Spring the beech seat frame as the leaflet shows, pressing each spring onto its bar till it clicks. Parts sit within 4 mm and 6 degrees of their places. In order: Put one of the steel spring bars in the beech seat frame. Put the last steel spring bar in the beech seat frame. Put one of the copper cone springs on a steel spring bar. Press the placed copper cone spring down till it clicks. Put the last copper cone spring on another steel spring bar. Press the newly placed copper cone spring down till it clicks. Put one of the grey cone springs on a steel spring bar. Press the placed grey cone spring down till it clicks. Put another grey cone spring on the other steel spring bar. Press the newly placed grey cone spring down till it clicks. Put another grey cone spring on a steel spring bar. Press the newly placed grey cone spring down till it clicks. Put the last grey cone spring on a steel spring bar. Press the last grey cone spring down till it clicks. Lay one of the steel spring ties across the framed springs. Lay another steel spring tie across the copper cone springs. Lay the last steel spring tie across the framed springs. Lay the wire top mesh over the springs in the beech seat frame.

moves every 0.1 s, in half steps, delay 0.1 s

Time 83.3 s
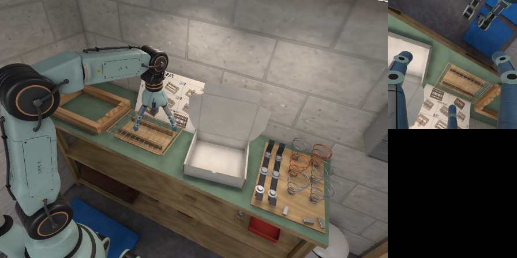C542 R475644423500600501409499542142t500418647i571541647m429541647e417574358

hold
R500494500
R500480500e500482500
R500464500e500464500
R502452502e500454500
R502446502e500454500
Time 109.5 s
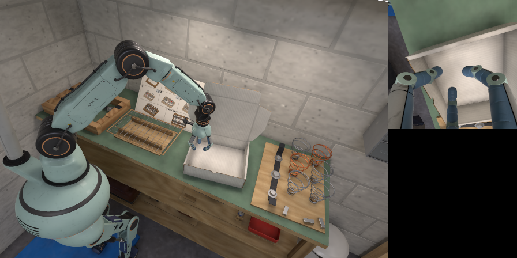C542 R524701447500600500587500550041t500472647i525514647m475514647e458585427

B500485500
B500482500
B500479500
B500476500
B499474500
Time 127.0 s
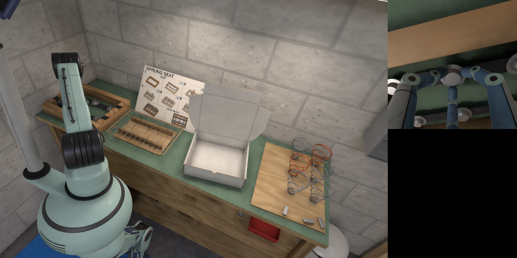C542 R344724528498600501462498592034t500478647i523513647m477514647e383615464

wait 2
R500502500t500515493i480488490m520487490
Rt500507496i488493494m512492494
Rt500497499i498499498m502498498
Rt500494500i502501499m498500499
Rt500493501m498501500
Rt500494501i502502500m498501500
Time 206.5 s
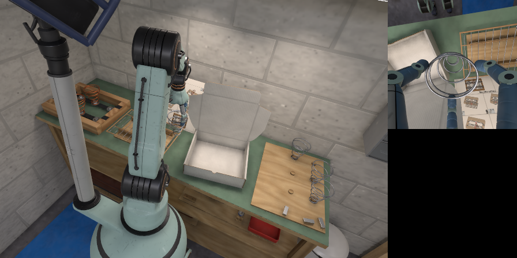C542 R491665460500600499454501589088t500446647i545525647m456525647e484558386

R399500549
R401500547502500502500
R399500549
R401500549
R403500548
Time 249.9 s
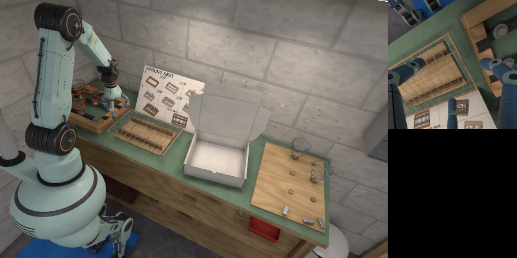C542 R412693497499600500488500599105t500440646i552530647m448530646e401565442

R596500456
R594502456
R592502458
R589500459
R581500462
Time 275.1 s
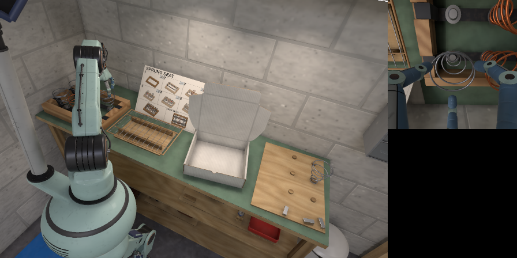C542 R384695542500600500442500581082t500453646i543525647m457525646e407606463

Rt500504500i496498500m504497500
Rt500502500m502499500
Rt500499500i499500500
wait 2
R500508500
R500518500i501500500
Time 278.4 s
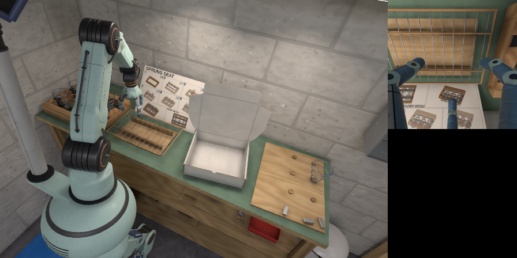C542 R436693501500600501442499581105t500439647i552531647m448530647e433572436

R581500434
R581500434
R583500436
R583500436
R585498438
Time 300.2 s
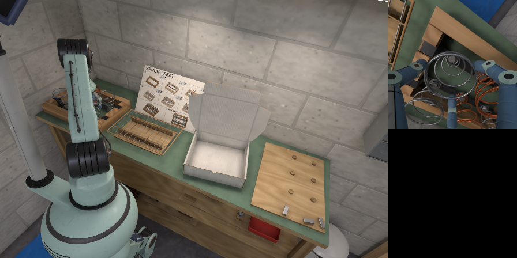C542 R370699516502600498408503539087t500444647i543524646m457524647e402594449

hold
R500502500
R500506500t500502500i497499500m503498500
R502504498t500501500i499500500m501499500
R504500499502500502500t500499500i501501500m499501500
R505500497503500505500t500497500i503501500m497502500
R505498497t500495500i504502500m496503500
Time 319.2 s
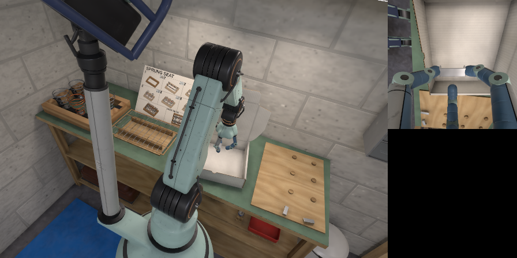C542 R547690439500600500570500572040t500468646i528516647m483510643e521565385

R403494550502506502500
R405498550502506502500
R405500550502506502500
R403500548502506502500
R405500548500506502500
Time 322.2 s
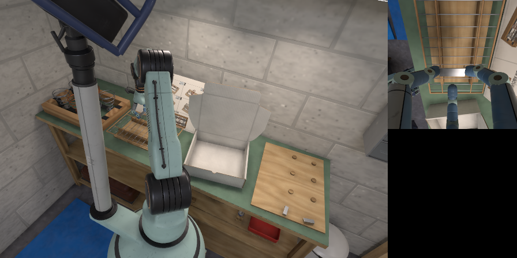C542 R449689486500600500582500558040t500468647i527516647m483510643e478584415

B499524501
B499527501
B500528500
B500530500
B500532501
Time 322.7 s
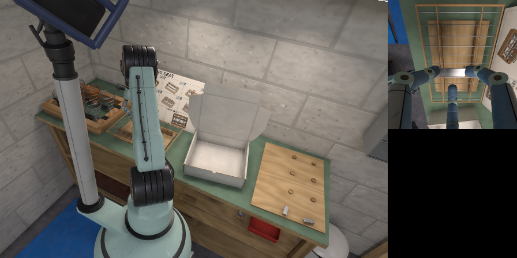C542 R436689492500600500581500558040t500468647i527516647m483510643e465584421

B500534501
B500534501
B499535501
B499537501
B500538500
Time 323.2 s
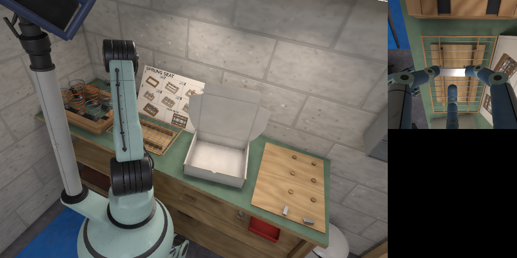C542 R418689500500600500581500558040t500468647i527516647m483510643e448584428

B500539500
B500539501
B500539501
B500539501
B499540501
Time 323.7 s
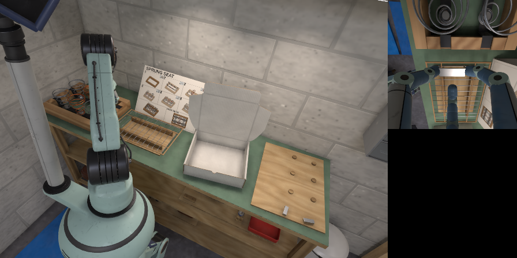C542 R399689508500600500581500559040t500468647i527516647m483510643e429584437

B499540501
B500540501
B500539501
B500538500
B500538500
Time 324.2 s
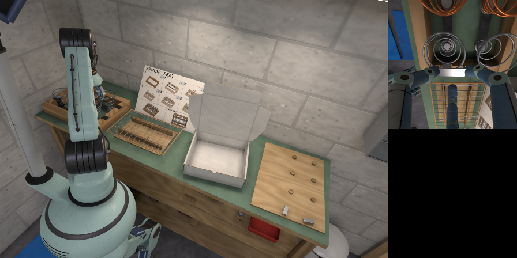C542 R378689517500600500581500559040t500468647i527516647m483510643e409584446

B499536501
B499535501
B500534501
B500533501
B500531501
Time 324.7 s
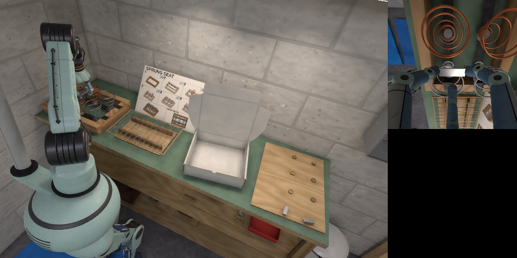C542 R360689525500600500581500559040t500468647i527516647m483510643e390584454

B500529500
B500528500
B499526500
B499524501
B500521501
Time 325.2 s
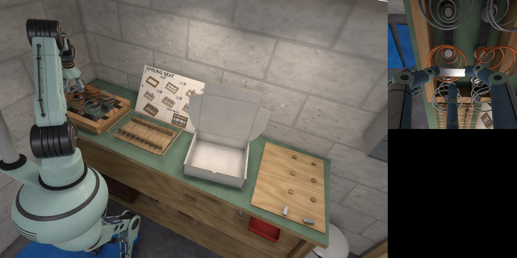C542 R346689531500600500581500559040t500468647i527516647m483510643e376584460

B500519500
B500517500
B500514500
B500511500
B500509500
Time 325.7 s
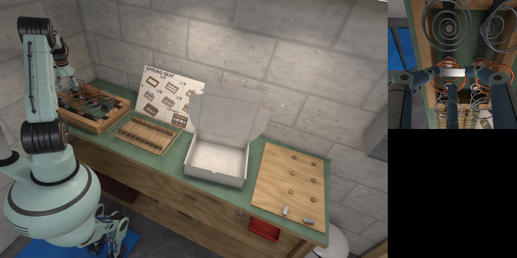C542 R337689535500600500581500559040t500468647i527516647m483510643e367584464

B500507501
B500504501
hold
hold
hold
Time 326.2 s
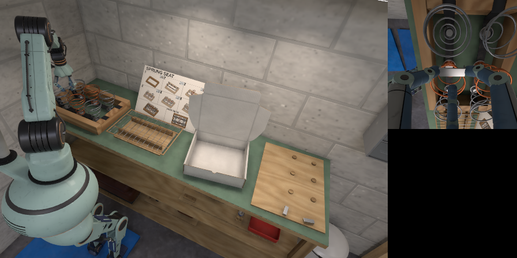C542 R335689536500600500580500559040t500468647i527516647m483510643e364584465

hold
R498500502
R494500511
R490502525
R481506544500502500500
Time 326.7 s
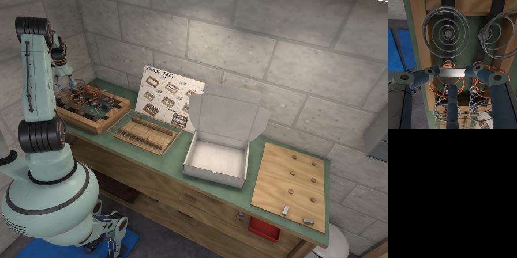C542 R334689538500600500580500559040t500468647i527516647m483510643e363586467

R473508556
R470508560500502500500
R475510555500502500500
R484516538
R493520517
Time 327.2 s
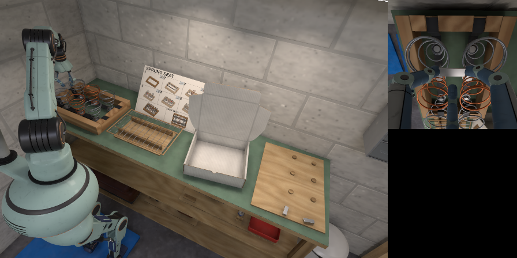C542 R327691551500600499581501558040t500468647i527516647m483510643e358598475

R499514504
R500504500
hold
hold
R500510500
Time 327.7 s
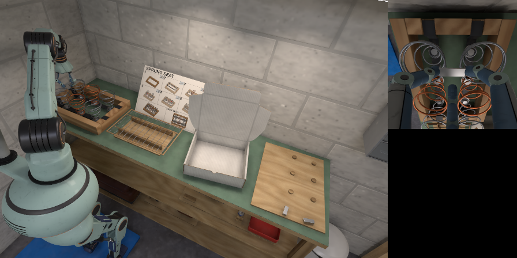C542 R327693553500600500581500558040t500468647i527516647m483510643e357601477

R502520502
R502524502
R500522500
R500520498
R500516500
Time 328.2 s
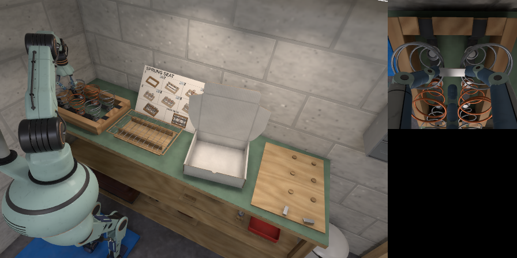C542 R327699553500600500581500558040t500468647i527516647m483510643e357604478

R500510500
hold
R500504500
hold
Rt500507498i494493497
Rt500502499i498497499
Rt500499500i501500500m499501500
Rt500497500i503501500m497502500
Rt500495500i505502500m495503500
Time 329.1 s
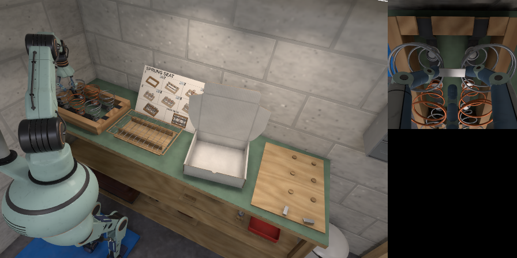C542 R327700553499600500581500558041t500467646i528516646m483510643e357604478

Rt500494500i506503500m489506502
Rt500496500i504502500m489506503
Rt500499500i501501500m490505503
R500498500t500501500m494503502
R500482500
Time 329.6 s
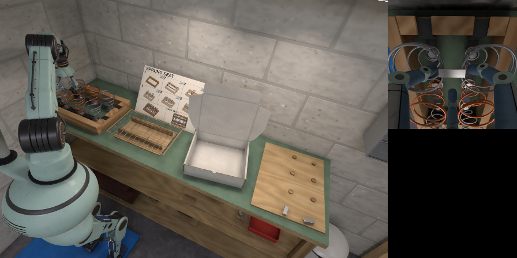C542 R327700553500600500581500558058t500461647i533519646m471517646e357604478

R502466498t500497500i502501500m495503500
R520464487500496500500t500497500
R543468472500490500500
R565480458500484500500
R581492448498478500500
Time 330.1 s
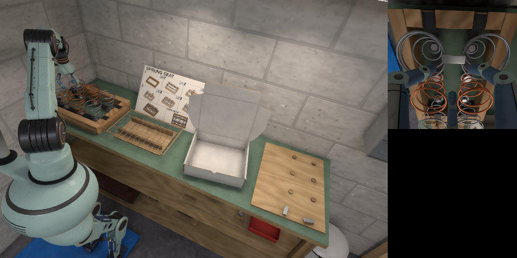C542 R333692549499600501578500562065t500459647i535520646m465520646e363593473

R590498443498476498500
R592500442498476498500
R590500441498478500500
R590500441498478500500
R590498443498476500500
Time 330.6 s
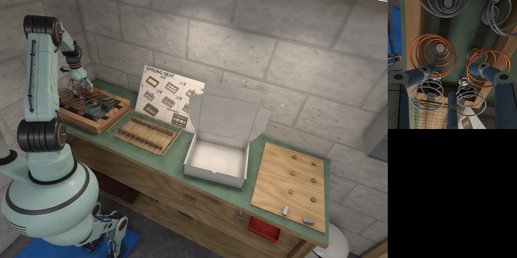C542 R358692533500600500563500578065t500459647i535520646m465520646e375579463

R590498443498476500500
R590500441498478500500
R590500441500478500500
R590500443500478498500
R590500443498476498500
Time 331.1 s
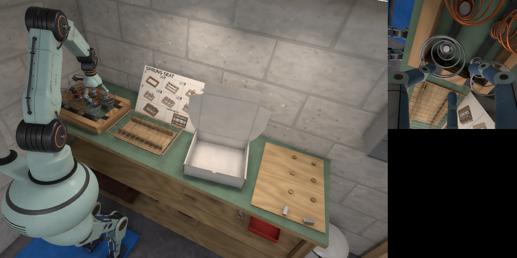C542 R380692519499600501546500589065t500459647i535520646m465520646e385572454

R590498443498476500500
R590498443498478500500
R588500441498478498500
R590502441498476498500
R590500443498476498500
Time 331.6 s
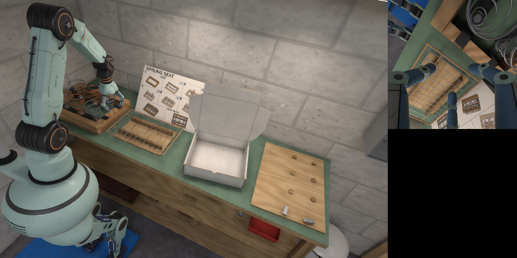C542 R405692504500600500526500597065t500459647i535520646m465520646e394567445

R590502445498478500500
R590504443498478500500
R590504443500476498500
R590504443500476498500
R590504443498478498500
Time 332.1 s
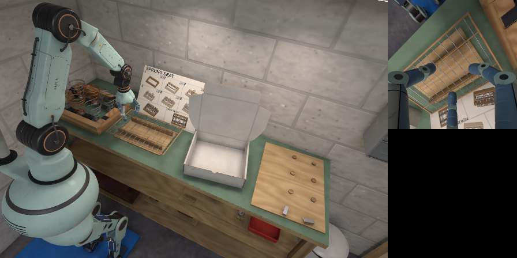C542 R433693487500600501501499600065t500459647i535520646m465520646e404565437

R592506444498478498500
R592508444498476500500
R592508444498476500500
R590508445498478498500
R592508444500478498500
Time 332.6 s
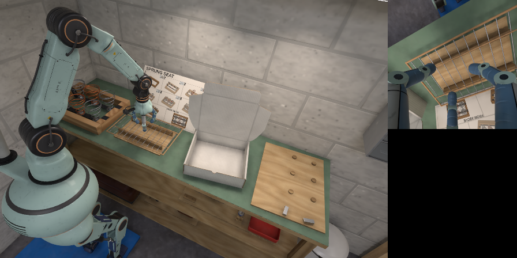C542 R455694473499600500482500598065t500459647i535520646m465520646e412567435

R590510443500476498500
R592510444498476498500
R592510446498476500500
R592510444498476500500
R592510444498478498500
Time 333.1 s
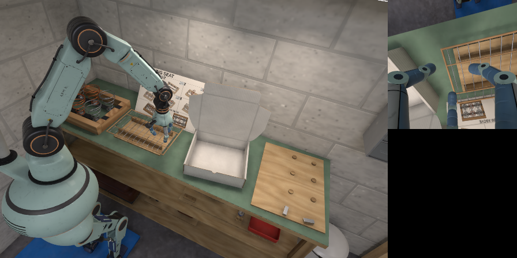C542 R483697456499600500458499591065t500459647i535520646m465520646e429573430

R590510443500478498500
R592510444500476498500
R592508444498476498500
R592508444498478498500
R590510443500478498500
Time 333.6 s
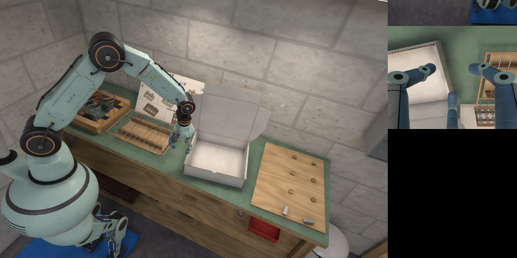C542 R508699441500600500439500579065t500459647i535520646m465520646e444583424

R588510445500478500500
R586510445500478500500
R578508452500480498500
R560506463498484498500
R538504476498490498500
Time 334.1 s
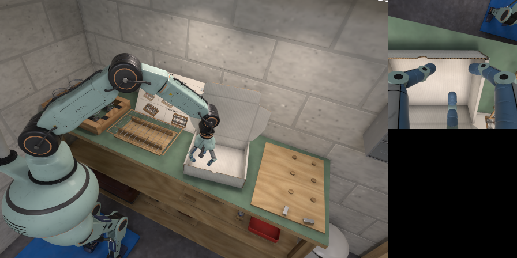C542 R529701428499600501426499567065t500459647i535520646m465520646e455594418

R518502489
hold
hold
hold
B500499500
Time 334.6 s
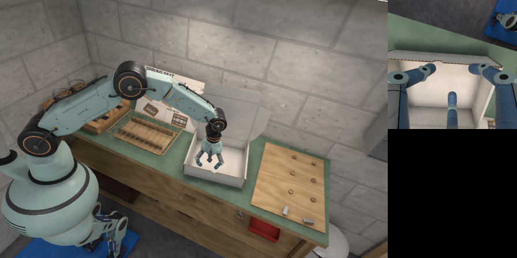C542 R534702424500600500423500564065t500459647i535520646m465520646e458597416

B500497500
B500495500
B500492500
B500488500
B500485500
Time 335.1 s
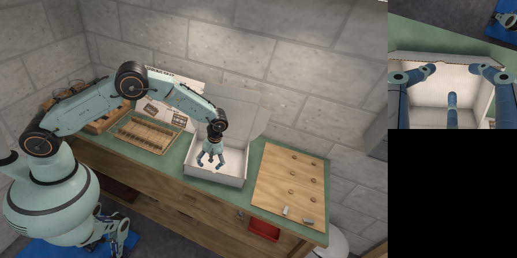C542 R536702423501600500423500564065t500459647i535520646m465520646e460597415

B500483500
B500481500
B500478500
B500476500
B500474500
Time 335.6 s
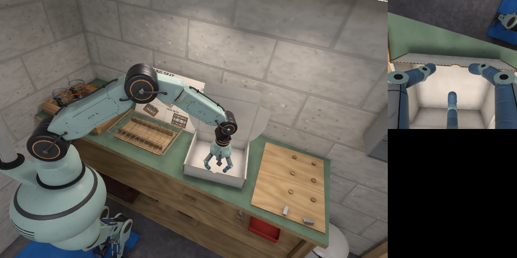C542 R546702419501600500423500564065t500459647i535520646m465520646e472597410

B500471500
B500469500
B500467500
B500466500
B500465500
